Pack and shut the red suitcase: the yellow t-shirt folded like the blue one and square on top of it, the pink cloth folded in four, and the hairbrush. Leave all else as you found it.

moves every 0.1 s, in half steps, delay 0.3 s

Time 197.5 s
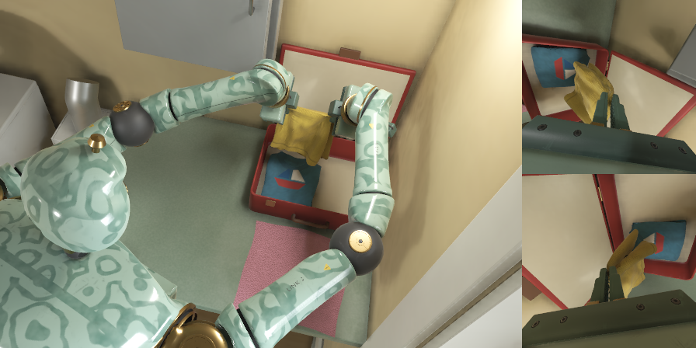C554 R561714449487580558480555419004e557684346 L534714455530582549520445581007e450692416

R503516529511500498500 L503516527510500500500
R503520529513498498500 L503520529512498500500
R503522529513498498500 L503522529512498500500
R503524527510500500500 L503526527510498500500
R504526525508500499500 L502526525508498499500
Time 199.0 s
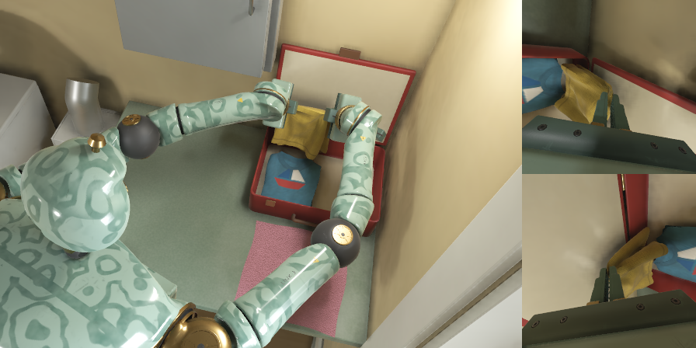C554 R563730466488568573483571431004e552698355 L536730472528571565517430569007e452699414

R493516481494500501500 L493514481493500503500
R494518477493500503500 L494516479491500503500
R494518477491500503500 L494518477491500503500
R494518477491500503500 L494520477491500503500
R494518477491500503500 L492518476489500502500
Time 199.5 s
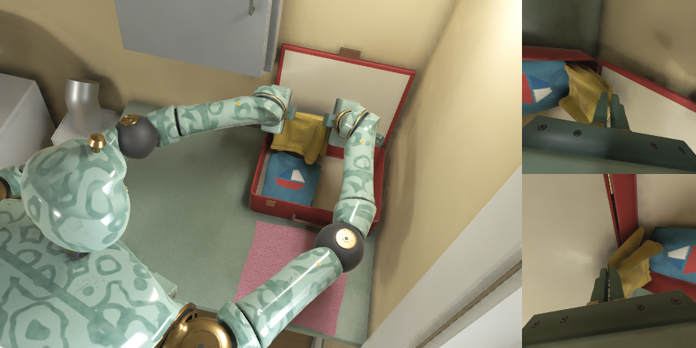C554 R562733462487571569482567428004e554699353 L535733469528574562518433572007e450702416

R492520474489500502500 L492518474489500502500
R492520474489500502500 L492520474489500502500
R492518474491500503500 L492518474491500503500
R494516475491500503500 L494516475491500503500
R494516477491500503500 L494516477491500503500
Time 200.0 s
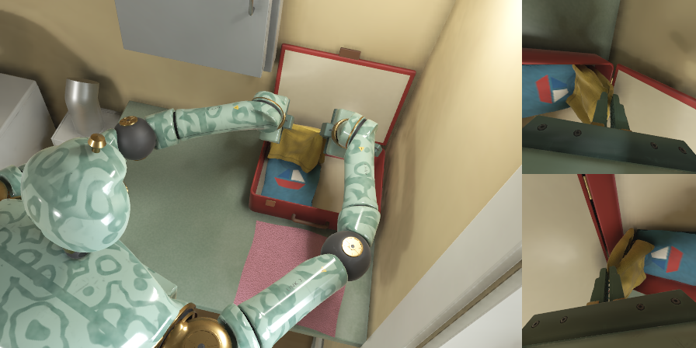C554 R561738456485576563481561423004e557700350 L533739463526579555519440578007e449705417

R494514479491500503500 L494514479492500501500
R495512481491500503500 L493510482494500501500e497502508
R495508485494500501500 L495510483494500501500
R496506487496500501500 L496508487496500501500
R498504489496500501500 L498504489496500501500
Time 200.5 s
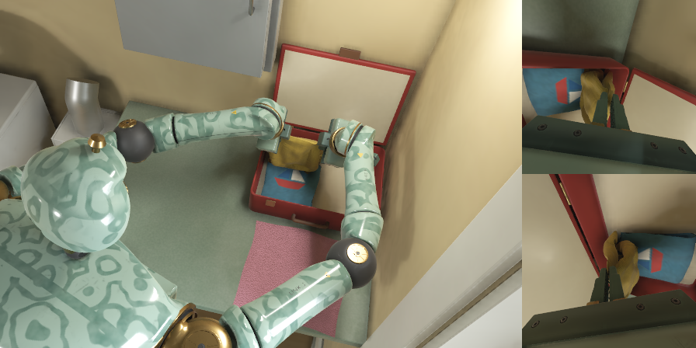C554 R559743450484581557480554418004e559700346 L532743457524584549520446582007e448709418

R497502493
R498500498 L498500498
hold
hold
hold
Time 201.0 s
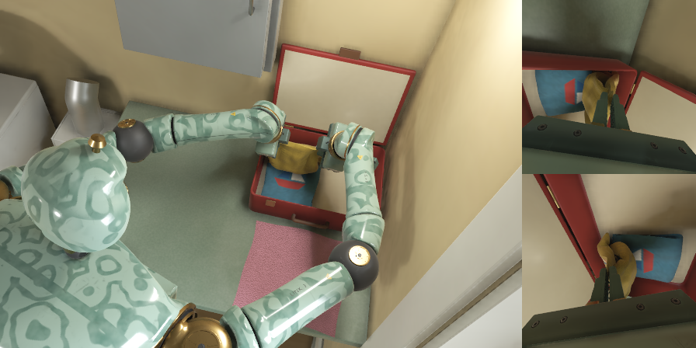C554 R558745447483583553479550416004e560700345 L531745454524586545521450584007e447709419

R499502496 L499500496498500500500
R497504491498500500500 L497504491
R496506489496500501500 L496506489496500501500
R496506487496500501500 L496508487496500501500
R495510485494500501500 L497510485496500501500
R495512483493500503500 L495512483493500503500
R495514481491500503500 L493512481491500503500
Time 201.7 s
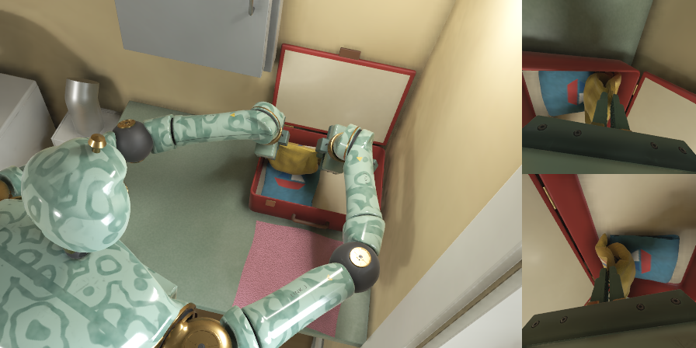C554 R558746446483583552479549415004e560700345 L531747452523587544521452585007e447710419

R496516479491500503500 L494514479491500503500
R494516479491500503500 L494516479491500503500
R494516477491500503500 L494518477491500503500
R494518477491500503500 L494518477491500503500
R494518477489500502500 L494518477491500503500
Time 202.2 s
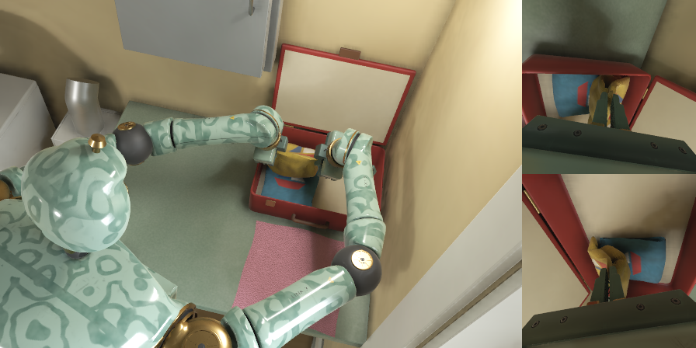C554 R557750442481586547479543412004e561701343 L530750448522590538522457588007e447712419

R492518478489500502500 L494518477491500503500
R494518479491500503500 L494518479491500503500
R494518479493500503500 L493518481491498503500
R494518479493500503500 L494518479491498503500
R493516481493500503500 L495516481493500503500
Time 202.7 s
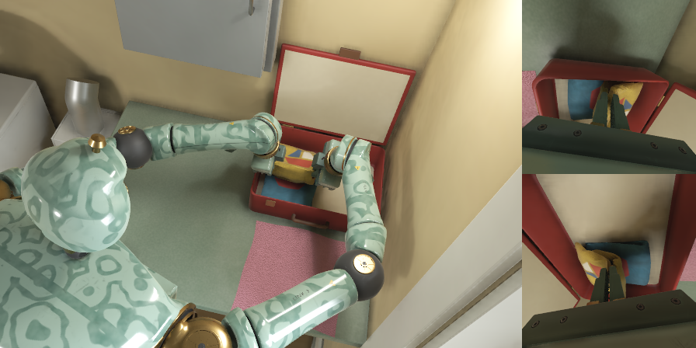C554 R555755436479589540478535409004e562702341 L528755442520593531522465591007e446715419

R495514483493500503500 L495514483496500501500
R497514485493500503500 L495512485496500501500
R496512487 L496512487496500501500
R498508489496500501500 L498508489496500501500
R497506491 L497506491496500501500
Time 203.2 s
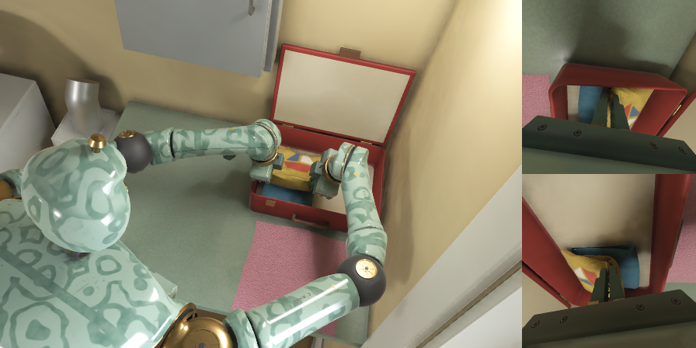C554 R554760431477591534477529407004e563703339 L527760437517595526522471593007e446718418

L497502495
hold
R500498498
hold
hold
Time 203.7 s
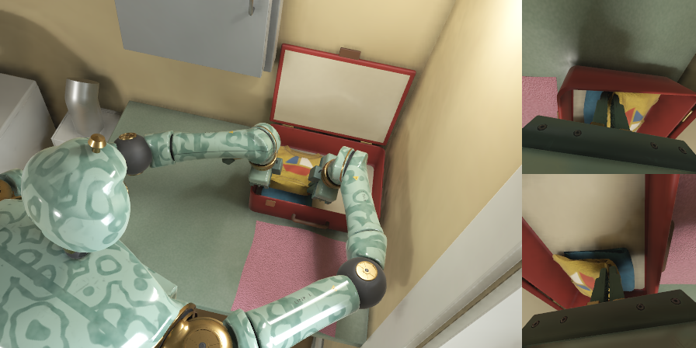C554 R553762429476592532477526406004e563704339 L526762435516596522523474594007e446720418

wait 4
R498500498498500500500 L498500498
R497502495 L499502496
R497502493498500500500 L499502494498500502500
R499504492498500502500 L499502492
R499504492496500501500 L497504491498500500500
